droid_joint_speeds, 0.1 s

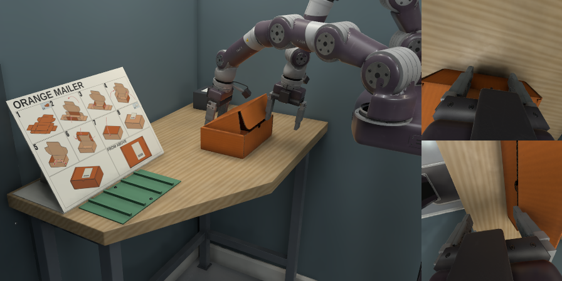R joints -25 22 34 105 -16 12 -50, 398 -48 87, 14 0 -99, 99 0 14, 93. L joints -21 72 4 47 -6 46 24, 630 -7 58, 20 0 -98, 0 -100 0, 80. Torso joints 782. Base. Camera -66 1253 582, 45 -80 -39, -87 -50 1

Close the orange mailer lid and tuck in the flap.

[0.12, 0.54, -0.39, -0.16, 0.08, 0.00, -0.19, 0.00, 0.00, -0.05, 0.39, -0.36, 0.00, 0.02, 0.00, 0.15, 0.043, 0.000, 0.000, 0.00]
